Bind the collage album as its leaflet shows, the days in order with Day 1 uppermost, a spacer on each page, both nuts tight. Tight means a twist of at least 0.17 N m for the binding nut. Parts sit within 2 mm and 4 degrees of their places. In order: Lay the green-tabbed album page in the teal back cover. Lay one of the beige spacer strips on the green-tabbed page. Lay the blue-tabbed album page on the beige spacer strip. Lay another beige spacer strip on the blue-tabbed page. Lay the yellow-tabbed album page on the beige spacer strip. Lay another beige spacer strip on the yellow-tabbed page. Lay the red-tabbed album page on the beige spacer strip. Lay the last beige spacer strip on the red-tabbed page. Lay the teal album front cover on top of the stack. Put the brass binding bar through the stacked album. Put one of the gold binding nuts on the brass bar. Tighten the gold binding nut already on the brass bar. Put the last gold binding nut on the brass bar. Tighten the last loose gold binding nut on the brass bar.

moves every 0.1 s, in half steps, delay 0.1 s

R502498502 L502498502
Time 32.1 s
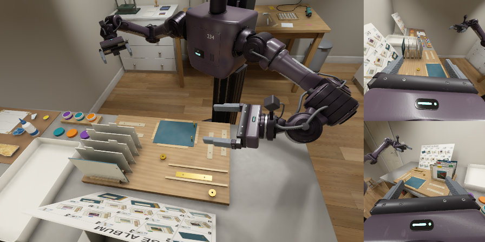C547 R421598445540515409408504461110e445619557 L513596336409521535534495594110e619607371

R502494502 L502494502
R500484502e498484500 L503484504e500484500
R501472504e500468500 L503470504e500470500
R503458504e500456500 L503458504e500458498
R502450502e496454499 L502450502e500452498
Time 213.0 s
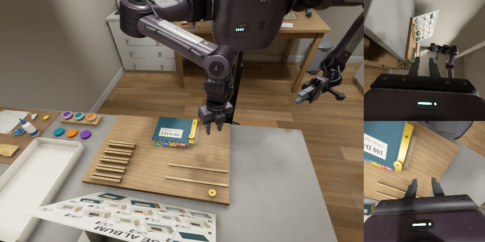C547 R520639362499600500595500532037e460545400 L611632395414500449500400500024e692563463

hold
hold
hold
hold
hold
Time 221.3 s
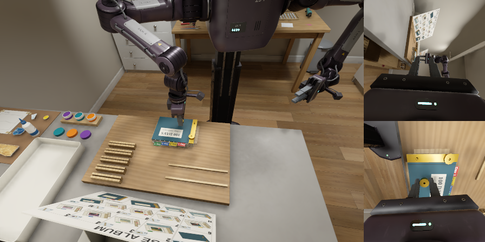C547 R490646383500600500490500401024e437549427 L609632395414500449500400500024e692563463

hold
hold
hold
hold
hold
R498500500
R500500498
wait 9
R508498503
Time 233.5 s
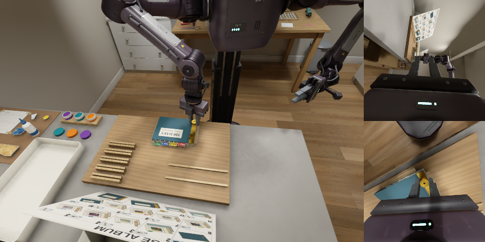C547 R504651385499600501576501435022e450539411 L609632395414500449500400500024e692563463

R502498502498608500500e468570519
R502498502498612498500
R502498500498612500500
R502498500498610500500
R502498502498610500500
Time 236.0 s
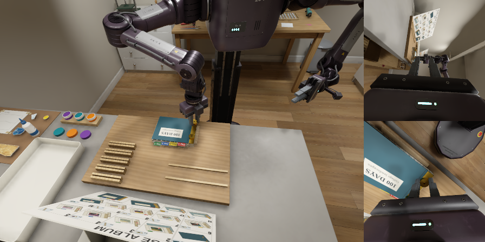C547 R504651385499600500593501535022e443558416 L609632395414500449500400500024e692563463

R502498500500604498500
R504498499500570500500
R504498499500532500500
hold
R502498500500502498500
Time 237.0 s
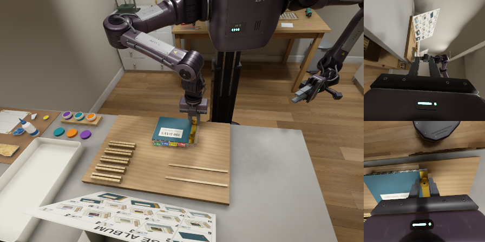C547 R504651385499600500598501481022e443559417 L609632395414500449500400500024e692563463

R504498499500526500500
R502498500500476500500e500510500
R500498502500416500500
R499498504500390500500e503482494
R498498502500386498500
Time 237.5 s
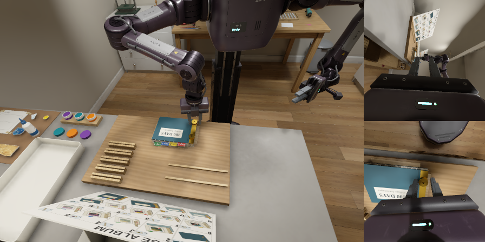C547 R504651385499600500598501522032e443559416 L609632395414500448500400500024e692563463

R498498502500384500500
R498500502500384500500e503488494
R500500502500384500500
R500500502500384500500
R498498502500386500500
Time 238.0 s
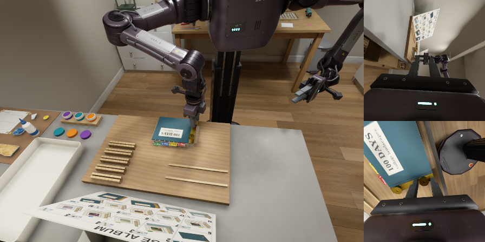C547 R505651385499600500525500597032e443556415 L609632395414500449500400500024e692563463

R498498502500386500500e503490495
R498500502502384500500
R498500502502384500500
R500498502500386498500
R500498502500384498500e502490498
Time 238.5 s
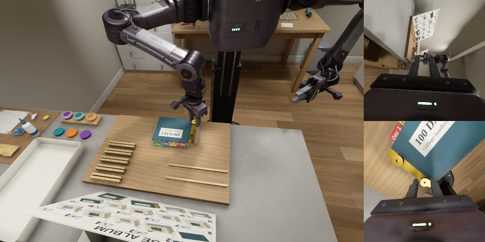C547 R504651385500600500425499566032e444554415 L609632395414500449500400500024e692563463

R498500502500384500500
R498500502500386500500
R498498500500384500500e503486495
R498498502500384498500
R500498502500384498500
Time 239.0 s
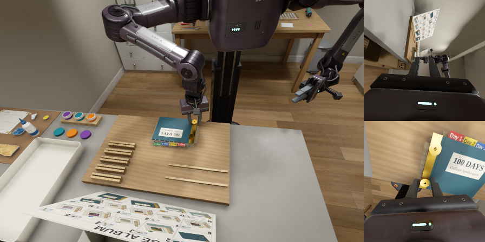C547 R504651385500600500407500463032e444551414 L609632395414500449500400500024e692563463

R498500502500386500500
R498500500500384500500
R500498502500384500500
R500498502500386500500
R498500502502384500500
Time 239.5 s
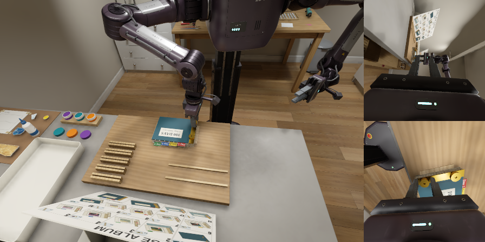C547 R504651385499600500490500400032e445550414 L609632395414500449500400500024e692563463

R498500502502384500500e507486493
R500498502500392498500
R500498502500424500500
R498500502500460500500
R498500500500476500500
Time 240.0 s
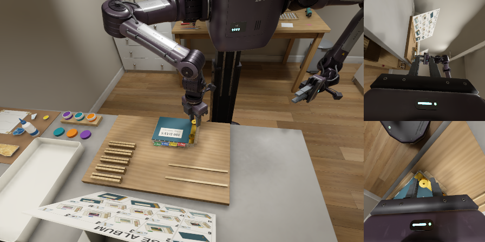C547 R504651385499600500565500424032e445548413 L609632395414500449500400500024e692563463

R498498500500480500500
R498498502500480500500
R499500504500480500500
R500500502500480500500e503488495
R500500502500478500500
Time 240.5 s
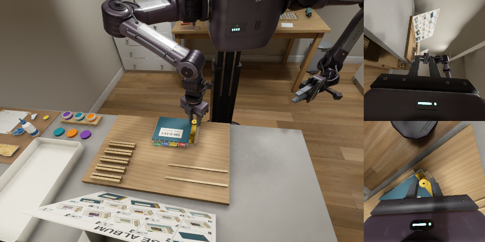C547 R504651385499600500579500439032e446547413 L609632395414500449500400500024e692563463

R498498502500478500500e505484495
R506500503500478498500e526450482
R502500502500482498500e551410473
R494498501500490500500e542430482
hold
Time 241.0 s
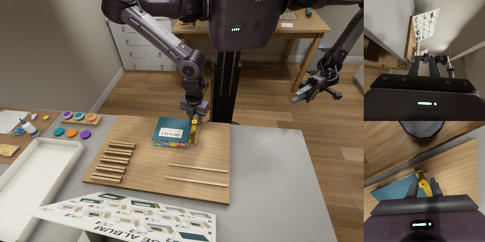C547 R505651385500600500588500453032e453533409 L609632395414500449500400500024e692563463

hold
hold
hold
R498498502500500500468
hold
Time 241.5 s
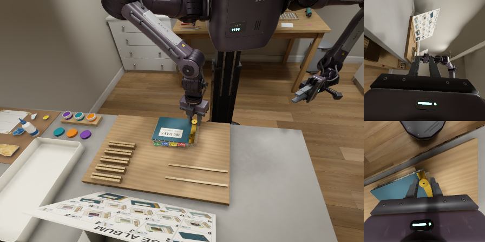C547 R504651385500600500588500453032e453533409 L609632395414500449500400500024e692563463

R500498502500504500500e494512501
R500500502500510500500e490520501
R502500500498522498500e485524506
R504500499498556500500e473548510
R504500499498592500500e464576517
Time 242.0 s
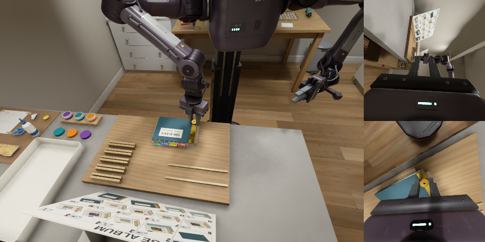C547 R504651386499600500576501435024e450539411 L609632395414500449500400500024e692563463

R502500500498608498500e469574521
R502500500498610498500
R502500500498610498500
R500500500498612500500
R500500502498612500500
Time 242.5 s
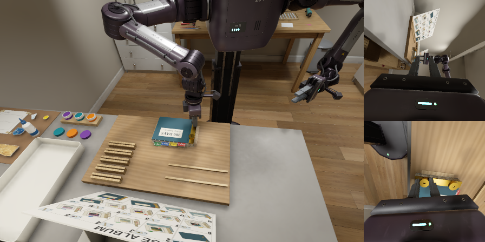C547 R504651385499600501483500402024e445551414 L609632395414500448500400500024e692563463

R500500502498610500500e496506503
R500500502498610500500
R502500502498610500500
R503500504498610500500e502500498
R503500504500608500500
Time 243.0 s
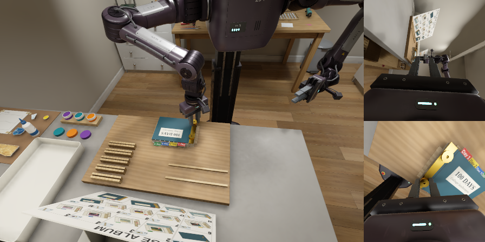C547 R504651385500600500406500466023e444552415 L609632395414500449500400500024e692563463

R503498504500608500500
R503498504500610500500e502502498
R503498504500610500500
R505498503500610500500
R505498503500610500500
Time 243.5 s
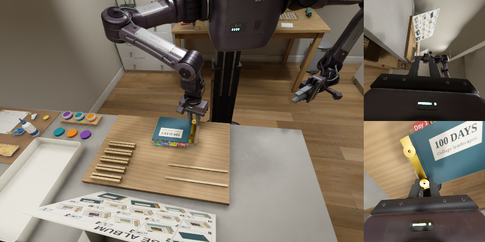C547 R504651385500600500423500564023e443554415 L609632395414500449500400500024e692563463

R505498503500608500500
R505498503500608500500e503506495
R504498501500610500500
R504498501500610500500
R506498501500610500500e501506496
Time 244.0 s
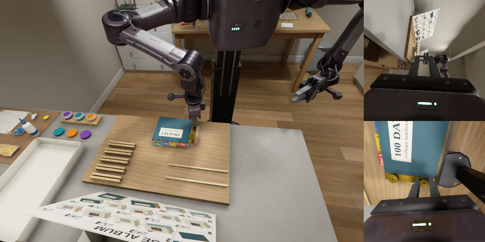C547 R504651385499600500516500599023e443556416 L609632395414500449500400500024e692563463

R506498501500610498500
R506498501498610498500
R506498499498610500500e500506498
R504498499498610500500
R504498499498610500500
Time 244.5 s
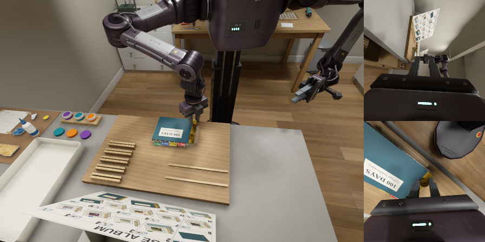C547 R504651386499600501594501535023e443558416 L609632395414500449500400500024e692563463

R504498499498602500500e500502498
R504498499498568500500
R504498499498532500500
hold
R502498500500502498500
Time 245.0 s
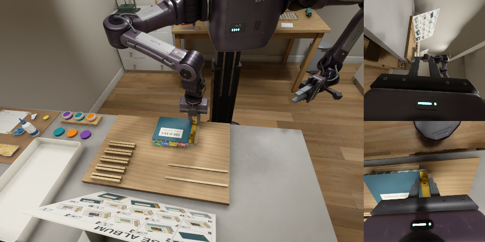C547 R504651386499600500598501482023e443559416 L609632395414500449500400500024e692563463

hold
hold
R504498499498518500510
R502498500498526502509
R502498500500476500500e504510497
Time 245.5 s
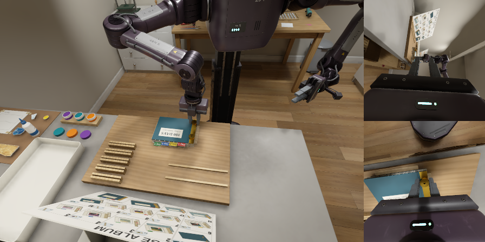C547 R504651386500600500596500471023e442559417 L609632395414500449500400500024e692563463

R502498500500416500500
R502498500500388500500
R500500502500384500500
R500500502500384500500e501492496
R498498502500384500500
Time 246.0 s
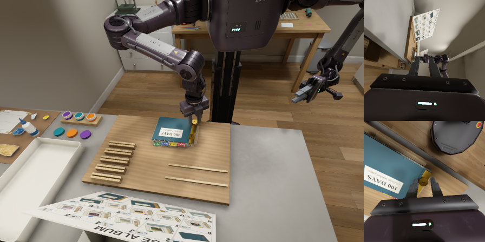C547 R504651385499600500579500561032e443559416 L609632395414500448500400500024e692563463

R498498502500384500500
R500500502500386500500e505490493
R500500502500384500500
R498498502502384500500
R498498502502386500500
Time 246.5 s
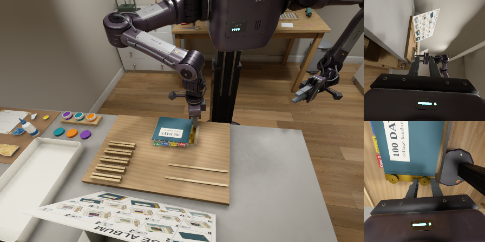C547 R504651385499600500481500598032e443557416 L609632395414500449500400500024e692563463

R498500502500386498500e502488498
R498500502500384498500
R498498502500384500500
R498498502500384500500
R500500502500386500500
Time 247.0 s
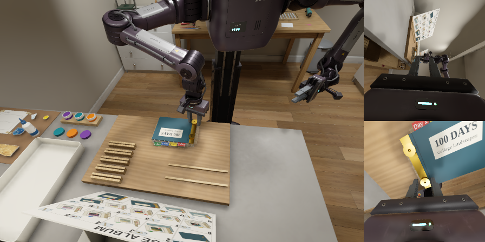C547 R504651385500600500404499528032e443555415 L609632395414500449500400500024e692563463

R500500502500386500500e505490493
R498498502500384500500
R498498500500384498500
R500500502502386498500e503490495
R498500502500384500500
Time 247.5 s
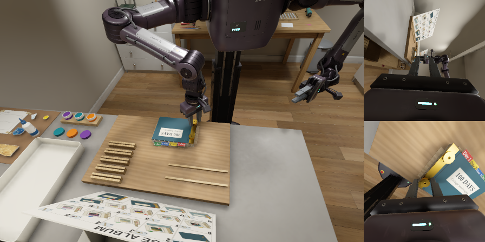C547 R504651385500600500431500428032e444553415 L609632395414500449500400500024e692563463

R498498500500384500500
R498500502500386500500
R500498502500386500500e503488495
R500498502502384500500
R498498502502390500500
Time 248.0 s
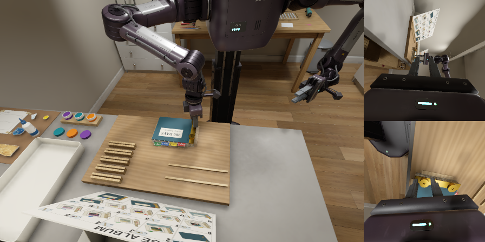C547 R504651385499600500533500406032e445551414 L609632395414500449500400500024e692563463

R498500502500426498500
R498500502500462500500e502494498
R498500502500478500500
R500498500500480500500
R500498502500482500500
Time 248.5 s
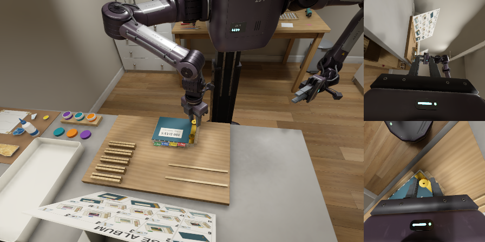C547 R504651385500600500570500429032e445550414 L609632395414500449500400500024e692563463

R498500502500482500500
R498500502500480500500
R498498502500480500500
R500498502500482500500e507486493
R502500502500482500500e511472488
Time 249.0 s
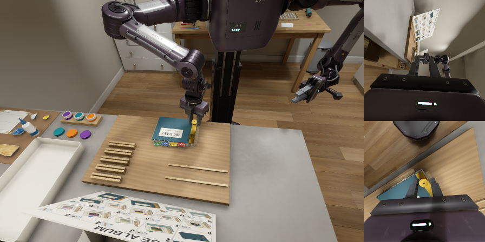C547 R504651385499600500582501442032e445548413 L609632395414500449500400500024e692563463

R508502503500478498500e535434475
R500500502500482500500e552406471
R494496499e534436485
Re512478496
R497500505
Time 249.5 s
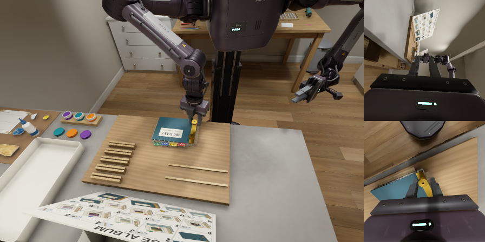C547 R505651385499600500588501452032e453534409 L610632395414500449500400500024e692563463

hold
hold
hold
R498498500
hold
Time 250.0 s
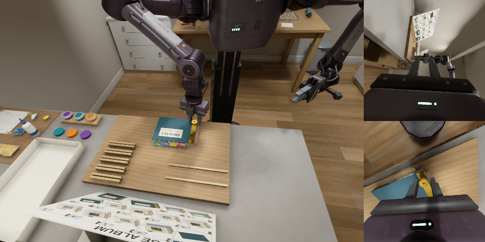C547 R504651385499600500588501452032e453534409 L609632395414500449500400500024e692563463

hold
R498500502500500500468
R498500502500502500500e494512501
R498498500500510500500e488518504
R498498502500522500500e485520506
R502500500498556498500e475546511
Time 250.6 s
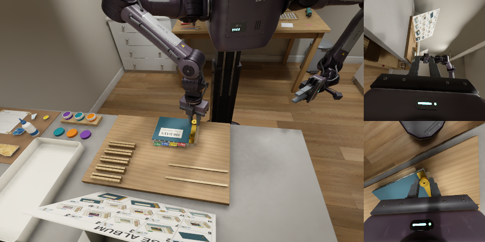C547 R504651385499600501585501447024e451537410 L609632395414500449500400500024e692563463

R502500500498590500500e470564514
R502498500498606500500
R502498500498610498500
R502498500498612500500
R502498500498610500500e496508503
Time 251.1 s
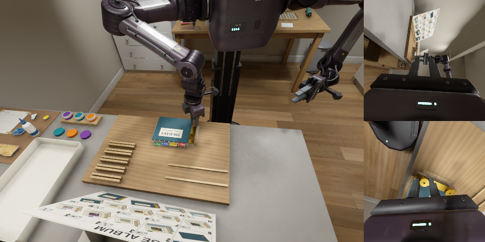C547 R504651385499600501513501401024e446547413 L609632395414500449500400500024e692563463

R502498500498610500500
R502498500498610500500
R502498500498610500500e494508503
R502498500498610500500
R502498500498610500500
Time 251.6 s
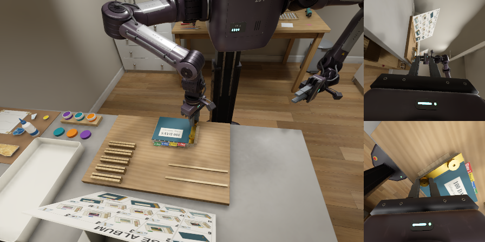C547 R504651385500600501421500439024e445550414 L609632395414500449500400500024e692563463

R502498500496610501500e500506500
R502498500496610501500
R502498500498610500500
R502498502500610502500
R502498502500608502500e500502498
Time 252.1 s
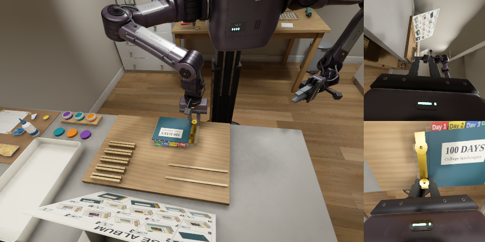C547 R504651385500600500407500538024e444553415 L609632395414500449500400500024e692563463

R502498502498608500500
R502498502498610500500
R502498502500610500500
R502498500500608500500e504506497
R502498500500608500500
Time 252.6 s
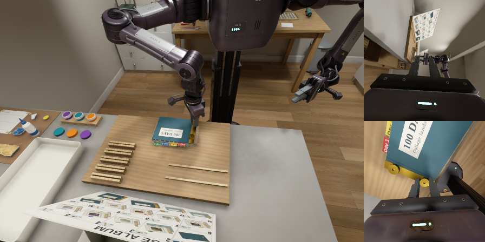C547 R504651385500600500486500599024e443555416 L609632395414500449500400500024e692563463

R502498500500610500500
R502498500500610500500e501504496
R502498500500610500500
R502498500500610500500
R502498500498610500500e500504498
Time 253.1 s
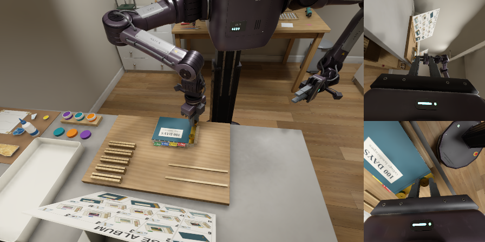C547 R504651385499600501578500562024e443557416 L609632395414500449500400500024e692563463

R502498500498610500500
R502498500498602500500
R502498500498568500500
R502498500498532500500
R502498500498512500500
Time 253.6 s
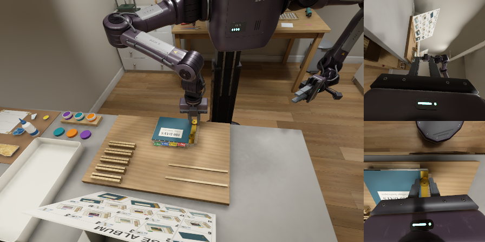C547 R504651385500600501599500484024e443558416 L609632395414500449500400500024e692563463

hold
hold
R502498500500518500510
R502498500500526500509
R502498500498476500500
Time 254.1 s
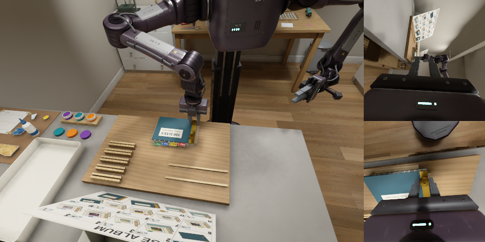C547 R504651385500600501596500472024e443559417 L609632395414500449500400500024e692563463

R500498502500416500500
R499498504500390500500
R499500504500384500500
R498500502500384500500
R500498502500386500500
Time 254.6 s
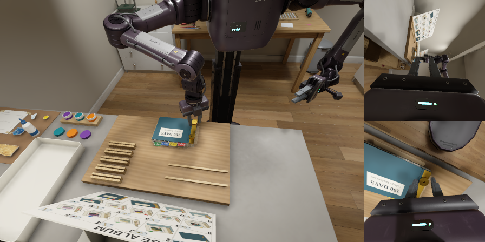C547 R504651385500600500585500552034e443558416 L609632395414500449500400500024e692563463

R500498502500386500500e501490496
R498500502500384500500
R498500502500384500500
R498500502500386500500e505490495
R500498502500386500500
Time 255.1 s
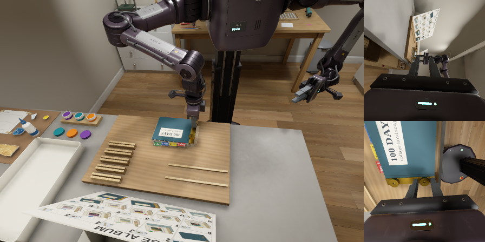C547 R504651385499600500493500600033e443556416 L609632395414500449500400500024e692563463

R500498502502384500500
R498498502502384500500
R498498502500386498500e500490500
R498500502500386498500
R498500502500384500500
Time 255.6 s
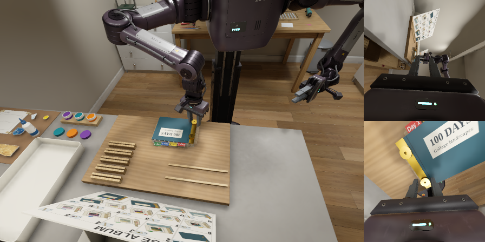C547 R504651385500600500408500540033e443554415 L609632395414500449500400500024e692563463

R500500502500384500500e505490493
R500498500500386500500
R498498500500386500500
R498500502502386498500e505490495
R498498502502384498500
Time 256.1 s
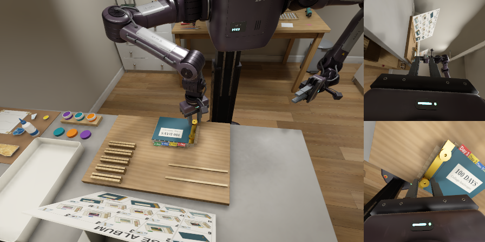C547 R504651385499600500423500436033e444552414 L609632395414500449500400500024e692563463

R498498502500384498500
R498500502500386500500
R500500502500386500500e505484493
R500498502500384500500
R500498502500390500500
